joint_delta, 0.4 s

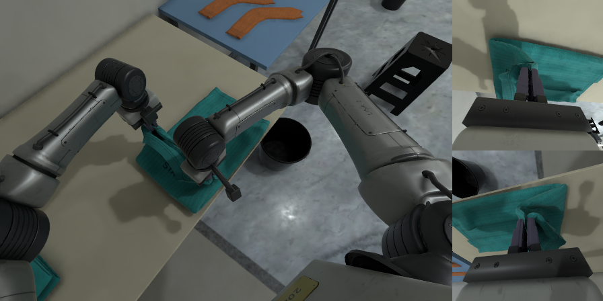R joints 72 35 -83 129 76 -96 79, 367 -96 143, 0 0 -100, -23 97 0, 5. L joints 83 4 -90 67 84 -87 -104, 587 -47 143, 0 0 -100, 23 -97 -1, 4. Torso joints 327. Base. Head -37 66. Camera 207 -36 653, 32 -24 -92, -60 -80 0

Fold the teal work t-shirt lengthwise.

R499510500501499502491495 L499491500491498501499496 B500500500
